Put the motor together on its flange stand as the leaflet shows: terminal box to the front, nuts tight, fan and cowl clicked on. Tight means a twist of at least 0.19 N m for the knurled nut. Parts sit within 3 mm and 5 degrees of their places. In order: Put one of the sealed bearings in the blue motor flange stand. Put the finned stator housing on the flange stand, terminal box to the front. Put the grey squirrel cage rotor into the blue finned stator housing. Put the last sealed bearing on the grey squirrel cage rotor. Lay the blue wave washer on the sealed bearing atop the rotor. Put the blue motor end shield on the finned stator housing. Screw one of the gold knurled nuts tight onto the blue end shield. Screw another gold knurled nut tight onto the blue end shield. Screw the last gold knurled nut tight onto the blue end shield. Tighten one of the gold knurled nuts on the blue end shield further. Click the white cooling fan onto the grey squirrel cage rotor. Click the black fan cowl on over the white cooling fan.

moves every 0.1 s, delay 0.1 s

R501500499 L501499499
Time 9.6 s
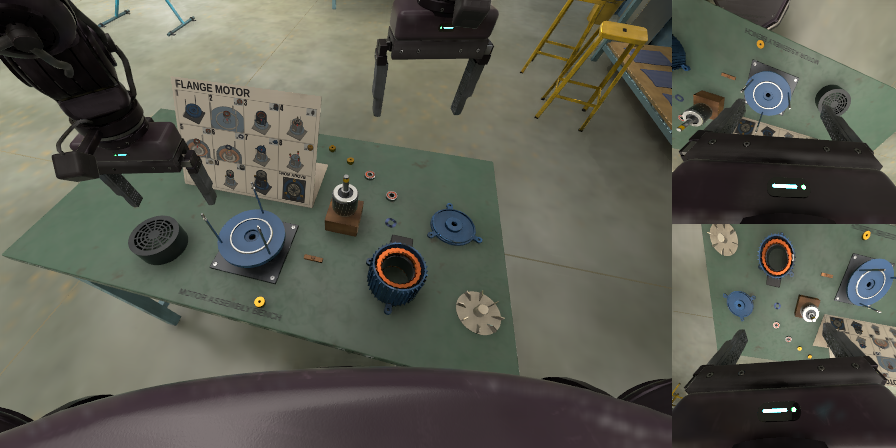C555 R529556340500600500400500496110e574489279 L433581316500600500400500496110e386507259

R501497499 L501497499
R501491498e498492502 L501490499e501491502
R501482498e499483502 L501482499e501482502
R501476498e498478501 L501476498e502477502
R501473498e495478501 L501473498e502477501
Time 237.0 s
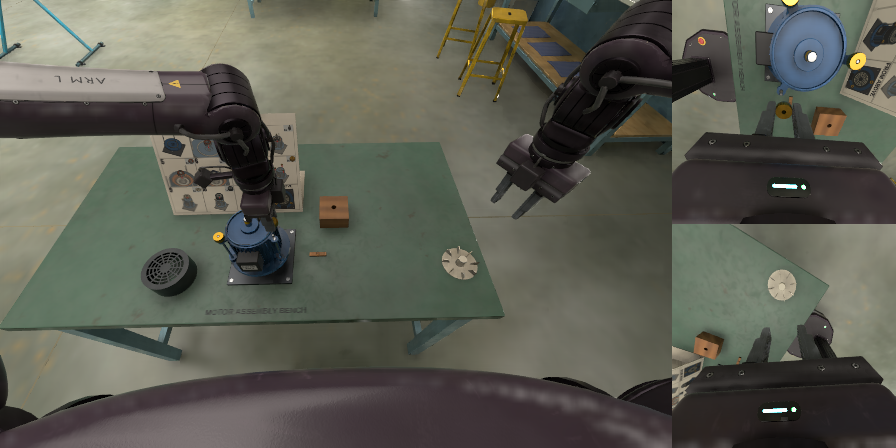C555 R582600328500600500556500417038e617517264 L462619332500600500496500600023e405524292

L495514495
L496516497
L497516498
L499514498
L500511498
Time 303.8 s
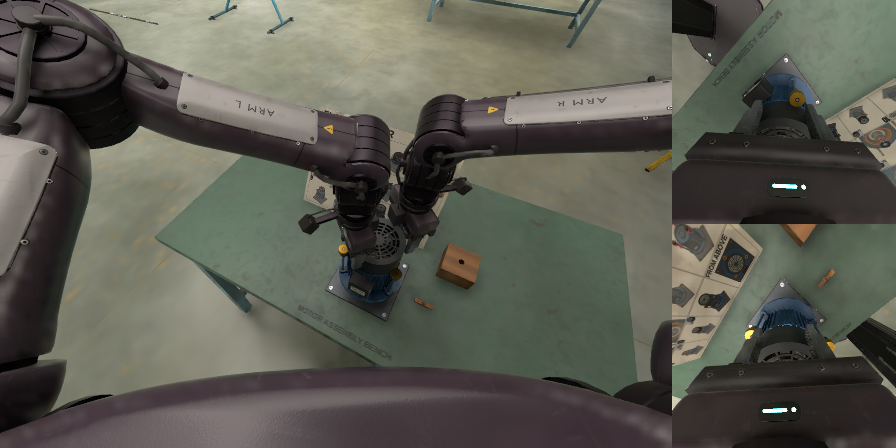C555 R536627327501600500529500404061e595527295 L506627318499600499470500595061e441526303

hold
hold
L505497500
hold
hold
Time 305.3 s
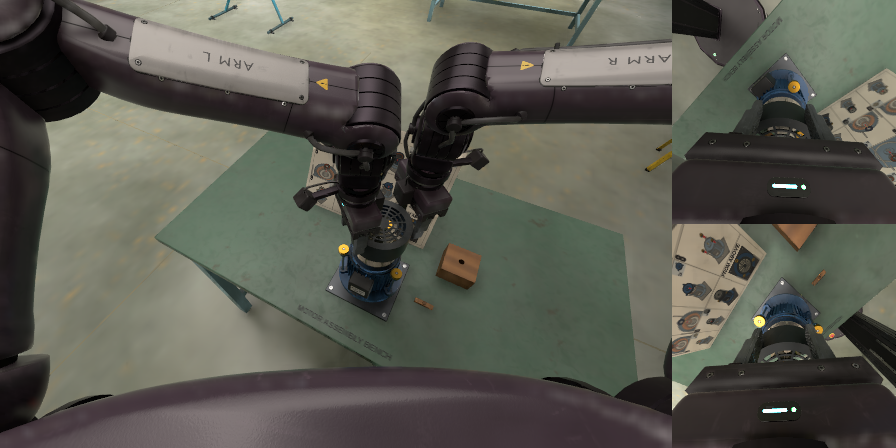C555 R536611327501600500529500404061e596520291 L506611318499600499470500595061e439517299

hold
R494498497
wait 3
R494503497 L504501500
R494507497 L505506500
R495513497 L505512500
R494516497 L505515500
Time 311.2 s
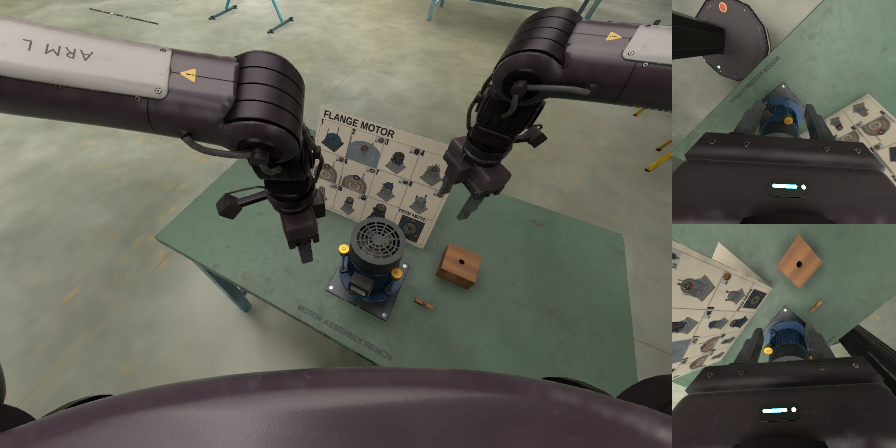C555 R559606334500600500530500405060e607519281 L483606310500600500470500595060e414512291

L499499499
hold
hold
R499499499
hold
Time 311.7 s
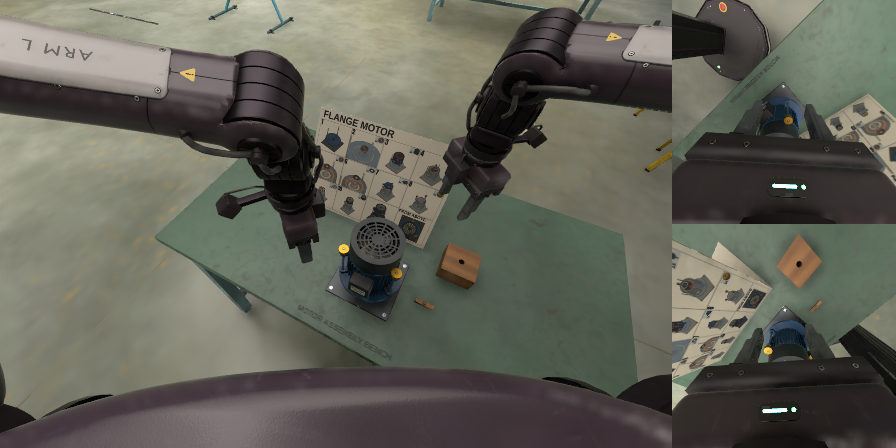C555 R559606334500600500530500405060e607519281 L483606310500600500470500595060e414512291

hold
hold
hold
hold
hold
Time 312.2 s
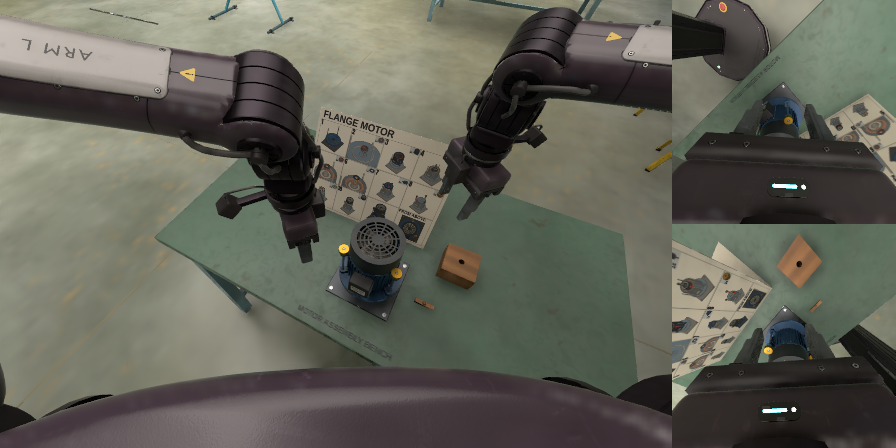C555 R559606334500600500530500405060e607519281 L483606310500600500470500595060e414512291

done
